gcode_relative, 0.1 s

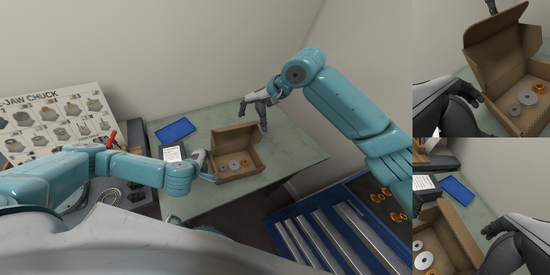R 508 -57 259, -13 -14 -98, 68 71 -19, 96, tips 15 -10 124, 21 104 125, 4 103 125. L 360 71 112, 13 -32 -94, -95 -30 -3, 65, tips 15 -7 124, 21 -87 125, 4 -87 125. Base. Head 14 52. Camera 122 18 616, 60 15 -79, 24 -97 0

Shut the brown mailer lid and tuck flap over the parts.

T1 G91 G1 X-5.3 Y10.6 Z-6.9 A0.0 B0.0 C0.0 S95.9
T2 G91 G1 X9.1 Y-1.9 Z-4.2 A-2.1 B0.0 C3.8 S71.1
T2 M100 (index) 0.0 -1.2 0.0
T2 M100 (middle) 0.0 -1.2 0.0
